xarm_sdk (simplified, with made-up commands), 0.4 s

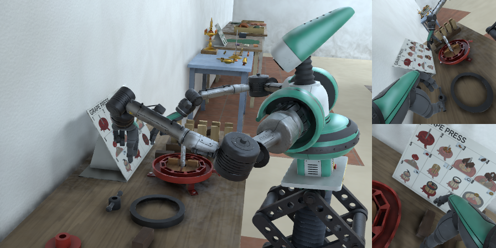R 587 -19 75, -8 19 -98, 93 36 0, 96, tips 15 -11 123, 24 105 124, 6 105 125, -10 40 66, -22 39 59. L 468 442 213, 0 0 -100, -44 90 0, 33, tips 16 -23 124, 23 -71 125, 7 -70 126, -10 -41 66, -21 -39 60. Base. Camera -142 1408 697, 39 -86 -32, -91 -42 4
right.set_servo_cartesian([587.4, -19.4, 74.8, -179.8, -12.0, 111.3])
right.set_gripper_position(850)
right.move_thumb(14.8, -11.5, 123.2)
right.move_index(23.9, 105.2, 124.3)
right.move_middle(6.1, 105.3, 125.4)
right.move_ring(-9.9, 40.4, 65.7)
right.move_little(-21.5, 38.8, 59.5)
left.set_servo_cartesian([468.2, 441.9, 212.9, -179.9, 0.0, -154.1])
left.set_gripper_position(291)
left.move_thumb(15.5, -22.8, 124.5)
left.move_index(23.5, -70.8, 125.3)
left.move_middle(6.6, -70.4, 125.7)
left.move_ring(-9.7, -40.5, 65.9)
left.move_little(-21.4, -39.4, 59.6)
base.move(0.0, 0.0, 0.0)

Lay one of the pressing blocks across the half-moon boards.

right.set_servo_cartesian([589.6, -20.2, 66.4, -180.0, -12.1, 110.7])
right.move_thumb(14.7, -12.0, 122.7)
right.move_index(23.9, 105.3, 124.2)
right.move_middle(6.1, 105.5, 125.4)
right.move_ring(-9.8, 40.1, 65.1)
right.move_little(-21.3, 38.8, 59.5)
left.set_servo_cartesian([467.8, 441.9, 212.7, -179.9, -0.1, -154.1])
left.set_gripper_position(292)
left.move_thumb(15.4, -22.3, 124.5)
left.move_index(23.5, -70.8, 125.2)
left.move_middle(6.6, -70.5, 125.6)
left.move_ring(-9.7, -40.5, 66.0)
left.move_little(-21.2, -39.4, 59.7)
base.move(0.0, 0.2, 0.0)
